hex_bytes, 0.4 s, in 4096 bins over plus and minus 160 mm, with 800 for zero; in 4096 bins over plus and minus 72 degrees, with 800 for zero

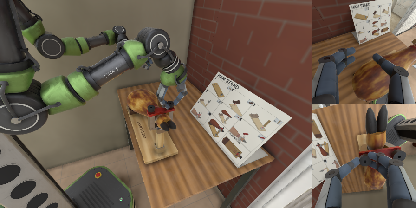R 56 338 446, -1 100 3, -96 -1 -29, 17, tips 0 -17 144, 12 17 146, -12 17 145. L -46 330 784, 79 58 -20, -24 0 -97, 41, tips 0 30 145, 12 -28 147, -12 -29 146. Base. Camera 646, 0 61 79, 100 0 0

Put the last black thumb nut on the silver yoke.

8128068017F47F3B6DFCD8008008008008008008007F17FA800800800800800800ACA800800800800800800800800800800800800
